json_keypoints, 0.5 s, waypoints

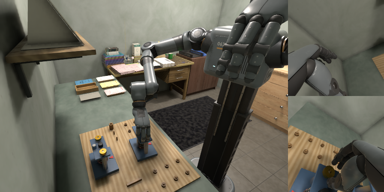R 545 -143 152, 0 0 -100, 52 86 0, 31, tips 17 23 124, 26 70 125, 6 70 125, -13 40 66. L 580 180 586, 0 0 -100, -100 -1 0, 96, tips 17 13 122, 29 -106 123, 6 -107 125, -18 -107 121. Base. Camera 918 281 674, -57 -66 -48, -76 65 1
{"right": {"points": [544.2, -143.2, 271.9, 531.3, -164.9, 151.8, 557.8, -121.0, 152.0], "thumb": [16.9, 22.5, 123.6], "index": [25.7, 70.4, 125.0], "middle": [5.6, 70.2, 124.6], "ring": [-13.1, 40.4, 66.4]}, "left": {"points": [580.2, 179.9, 706.0, 521.8, 179.5, 586.2, 637.8, 180.3, 585.8], "thumb": [16.9, 12.6, 122.0], "index": [29.1, -106.0, 123.5], "middle": [5.6, -106.9, 124.6], "ring": [-18.0, -107.0, 121.0]}, "base": [0.0, 0.0, 0.000]}

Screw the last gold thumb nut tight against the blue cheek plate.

{"right": {"points": [546.4, -135.0, 272.4, 556.9, -159.0, 152.6, 536.6, -112.7, 152.2], "thumb": [16.9, 23.7, 123.7], "index": [25.8, 70.0, 125.2], "middle": [5.6, 69.7, 124.9], "ring": [-13.4, 40.9, 65.8]}, "left": {"points": [580.6, 180.2, 705.8, 522.1, 179.7, 586.1, 638.1, 180.5, 585.5]}}
